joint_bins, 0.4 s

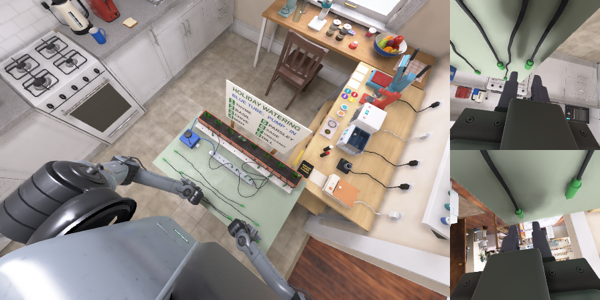R joints 6 25 -86 77 6 -99 -13, 136 -244 926, 3 -72 -69, 100 2 2, 25. L joints 1 33 -77 81 -11 -95 1, 115 315 924, -3 72 -69, -100 -6 -2, 25. Torso joints 787. Base. Camera 201 31 1891, 25 19 -95, 60 -80 0

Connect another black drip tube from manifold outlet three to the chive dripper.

128 124 124 121 127 126 129 69 129 127 123 124 127 126 128 69 128 128 128 128
